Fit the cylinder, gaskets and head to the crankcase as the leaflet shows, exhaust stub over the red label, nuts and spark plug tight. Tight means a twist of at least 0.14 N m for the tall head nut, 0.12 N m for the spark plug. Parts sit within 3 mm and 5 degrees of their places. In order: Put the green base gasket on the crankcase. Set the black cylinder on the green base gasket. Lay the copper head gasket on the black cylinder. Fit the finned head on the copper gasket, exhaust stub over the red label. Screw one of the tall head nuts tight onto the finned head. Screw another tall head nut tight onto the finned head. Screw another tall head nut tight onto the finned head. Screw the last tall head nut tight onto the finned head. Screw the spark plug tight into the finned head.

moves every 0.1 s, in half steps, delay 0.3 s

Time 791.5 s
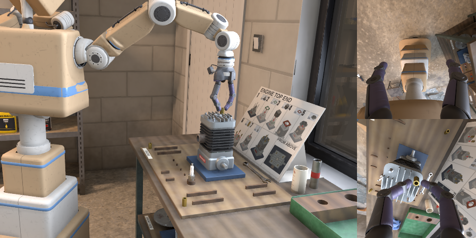C516 R545574559500600500576500565019t500482646i500517647e486489557 L380580651500600500598500482126t500575646i500426647e327502658

R496496498500380500500
R496498498500382500500
R498498499500380500500e501492528
R498496499500382500500
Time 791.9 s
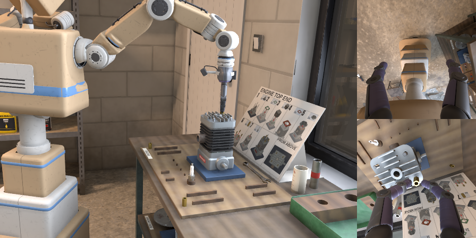C516 R544573559500600500491500600020t500482646i500518647e484485562 L380580651500600500598500482126t500575646i500426647e327502658

R496496498500380500500
R496496498501384498500
R496496498501382498500
R498496499500382500500
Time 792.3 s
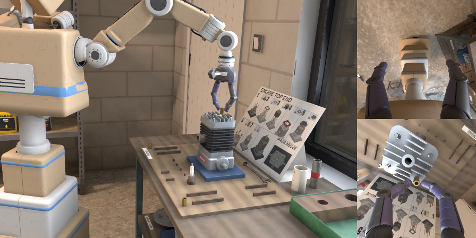C516 R544573559500600499419500559020t500482646i500518647e484483567 L380580651500600500598500482126t500575646i500426647e327502658

R498498499500380500500
R498498499500382500500
R496496498500382500500
R496496498500382500500
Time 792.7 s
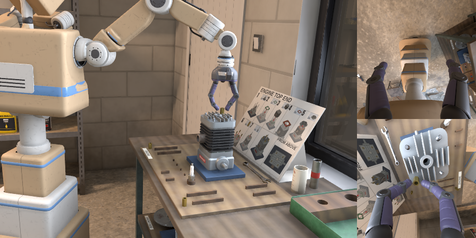C516 R544573559500600499401500488020t500482646i500518647e484483570 L380580651500600500598500482126t500575646i500426647e327501658

R496498498500382500500
R497498496500382500500
R497496496502380501500
R496496498502382501500
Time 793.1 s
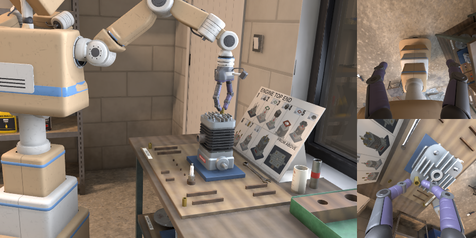C516 R544573559500600499451500413020t500482646i500518647e486485575 L380580651500600500598500482126t500575646i500426647e327501658

R496498498500382500500
R496496498500382500500
R496496498500392500500e518528508
R496498498500430500500
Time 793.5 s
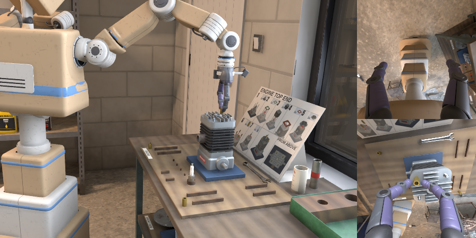C516 R544573559500600500523500403020t500482646i500518647e488487577 L380580651500600500598500482126t500575646i500426647e327501658

R496498498500470500500
hold
hold
R496498498t500505500i500495500
